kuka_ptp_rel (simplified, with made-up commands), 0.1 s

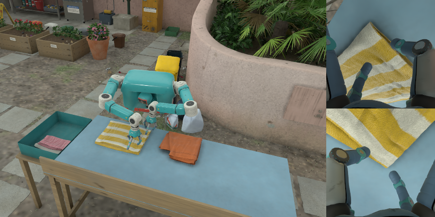R joints 92 21 -79 71 91 -87 -5, 521 -30 881, -2 -4 -100, 30 95 -5, 45, tips 0 -29 123, 96 0 108, 0 29 124, -96 0 109. L joints 88 39 -84 129 81 -71 11, 307 47 863, -2 -14 -99, 14 98 -14, 45, tips 0 29 123, 92 0 112, 0 -29 124, -95 0 110. Torso joints 393. Base. Camera 1906 287 2095, -84 -7 -54, -12 99 5

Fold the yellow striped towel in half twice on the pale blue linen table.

R: PTP_REL {A1 0.11, A2 -1.98, A3 -0.19, A4 -2.35, A5 -0.15, A6 -0.23, A7 -1.48}
R: GRIP(44.9)
L: PTP_REL {A1 -0.14, A2 -0.03, A3 -0.12, A4 -0.04, A5 -0.22, A6 0.06, A7 -0.02}
L: GRIP(44.9)
